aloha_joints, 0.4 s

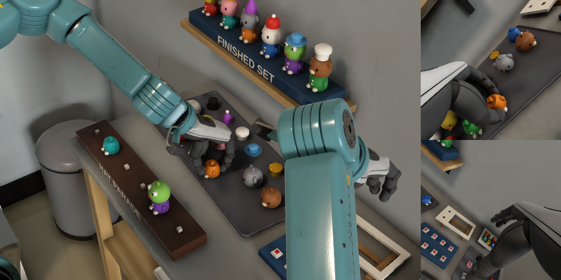R joints 95 54 -58 108 65 -91 46, 570 -274 250, 0 0 -100, 100 0 0, 96, tips 15 -12 123, 21 106 124, 4 106 125. L joints 109 24 -121 95 51 -49 84, 598 90 24, 0 0 -100, -99 17 0, 27, tips 15 -23 124, 24 -65 126, 6 -66 125. Torso joints 215. Base. Camera 120 -591 832, 43 61 -66, 82 -57 0
[1.903, 0.416, -2.116, 1.658, 0.897, -0.847, 1.468, 0.28, 0.015, -0.023, 0.124, 0.024, -0.065, 0.126, 0.006, -0.066, 0.125, 1.658, 0.947, -1.020, 1.877, 1.137, -1.591, 0.802, 1.00, 0.015, -0.012, 0.123, 0.021, 0.106, 0.124, 0.004, 0.106, 0.125, 0.215, 0.000, 0.000, 0.000]

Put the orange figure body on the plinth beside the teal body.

[1.970, 0.493, -2.127, 1.840, 0.866, -0.932, 1.564, 0.12, 0.016, -0.036, 0.122, 0.023, -0.058, 0.124, 0.006, -0.061, 0.123, 1.658, 0.946, -1.021, 1.877, 1.136, -1.592, 0.803, 1.00, 0.015, -0.012, 0.123, 0.021, 0.106, 0.124, 0.004, 0.106, 0.125, 0.215, 0.000, 0.000, 0.000]
